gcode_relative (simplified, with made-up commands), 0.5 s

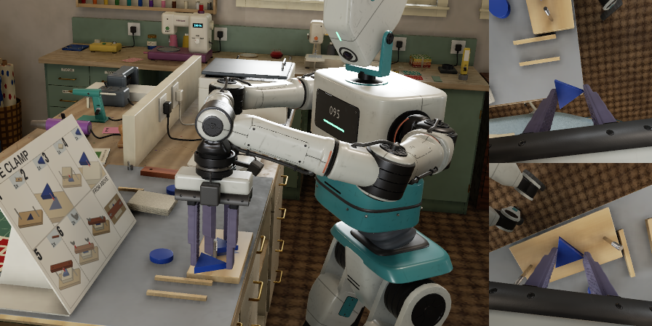R 465 97 69, -1 0 -100, 87 50 0, 53. L 560 319 158, 0 0 -100, -87 50 0, 53. Base. Camera 923 1342 732, -36 -87 -34, -93 37 3

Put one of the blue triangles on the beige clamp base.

T1 G91 G1 X0.0 Y0.0 Z-6.0 A0.0 B0.0 C0.0 S68.9
T2 G91 G1 X0.0 Y0.0 Z0.0 A0.0 B0.0 C0.0 S46.9
